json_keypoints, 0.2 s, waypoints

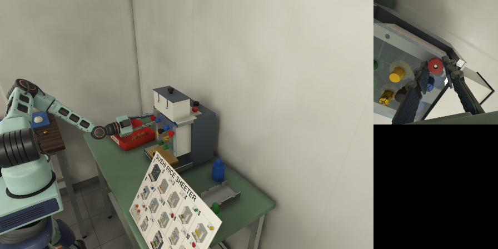R 603 260 240, 100 -1 0, 1 70 72, 30. Base. Camera 133 -830 841, 48 74 -48, 84 -54 0
{"arm": {"points": [483.5, 261.2, 240.7, 603.3, 242.8, 222.5, 603.6, 278.1, 258.5]}, "base": [0.0, 0.0, 0.000]}

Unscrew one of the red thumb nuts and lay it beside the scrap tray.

{"arm": {"points": [483.0, 262.6, 241.4, 603.2, 237.8, 225.2, 602.8, 288.2, 258.8]}, "base": [0.0, 0.7, 0.001]}
